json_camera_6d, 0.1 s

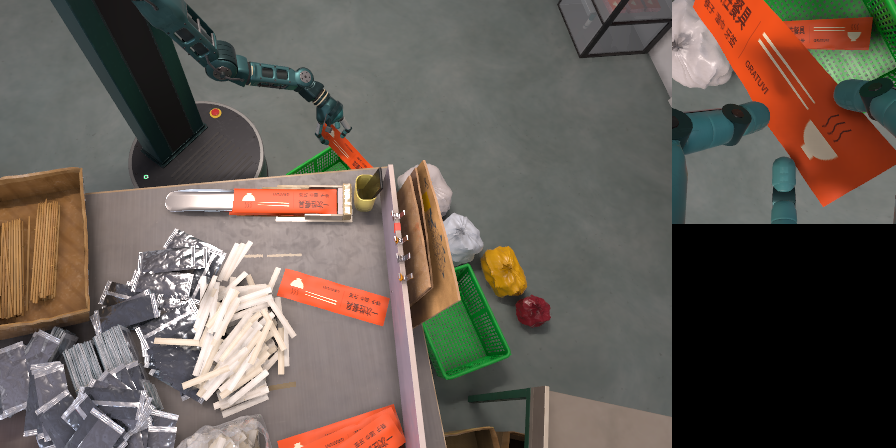R 5 -317 1625, 24 51 82, -84 -31 44, 55, tips 0 -20 148, 40 23 153, -35 20 153. Camera 1862, 5 -38 -92
{"arm": {"position": [0.005, -0.317, 1.625], "rotation": [-0.481, 0.800, -0.359, -0.843, -0.309, 0.440], "gripper": 0.055, "thumb": [0.000, -0.020, 0.148], "index": [0.040, 0.023, 0.153], "middle": [-0.035, 0.020, 0.153]}}

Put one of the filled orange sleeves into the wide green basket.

{"arm": {"position": [0.004, -0.310, 1.641], "rotation": [-0.480, 0.800, -0.360, -0.843, -0.309, 0.440], "gripper": 0.040, "thumb": [0.000, -0.021, 0.148], "index": [0.019, 0.011, 0.147], "middle": [-0.016, 0.009, 0.146]}}
